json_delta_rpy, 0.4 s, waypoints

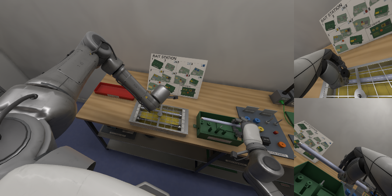R 604 -269 171, 66 12 -74, 73 13 67, 11, tips 16 37 134, 26 64 135, 6 64 135, -11 46 61. L 631 175 108, -1 -1 -100, -86 -51 1, 24, tips 15 -29 134, 26 -70 136, 7 -70 135, -11 -46 60. Base. Head 24 49. Camera 127 30 757, 60 26 -75, 40 -92 0

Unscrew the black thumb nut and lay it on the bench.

{"right": {"position": {"x": -0.1, "y": 0.4, "z": 0.4}, "grip": 0.00, "thumb": {"thumb_x": -5.0, "thumb_y": 12.0, "thumb_z": -3.8}, "index": {"index_x": -0.6, "index_y": -4.2, "index_z": -0.9}, "middle": {"middle_x": 0.4, "middle_y": -5.0, "middle_z": -2.2}, "ring": {"ring_x": 0.0, "ring_y": -0.4, "ring_z": -0.1}}, "left": {"position": {"x": 73.5, "y": 63.3, "z": -6.2}, "rotation": {"roll": -0.3, "pitch": -0.5, "yaw": -11.8}, "grip": 0.08, "thumb": {"thumb_x": 2.0, "thumb_y": -17.5, "thumb_z": -4.5}, "index": {"index_x": -1.0, "index_y": 10.5, "index_z": -3.0}, "middle": {"middle_x": -1.2, "middle_y": 7.1, "middle_z": -2.0}, "ring": {"ring_x": 0.0, "ring_y": 0.6, "ring_z": 0.2}}}
